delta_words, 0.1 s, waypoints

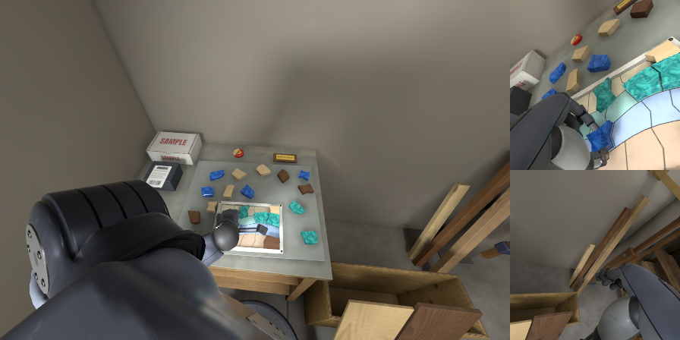R 559 298 24, 0 100 0, 64 0 77, 96, tips 15 -12 123, 21 106 124, 4 106 125, -13 107 122, -28 104 102. L -75 703 304, 0 100 0, 11 0 -99, 15, tips 15 -25 124, 15 -66 125, 6 -45 63, -10 -43 56, -22 -42 51. Head 40 50. Camera 736, 0 77 64, 100 0 0

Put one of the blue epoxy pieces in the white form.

R away 1 L right 0 tipaway 0 open 7t500505500i500495500m500500501r500500500l501501500 E498500
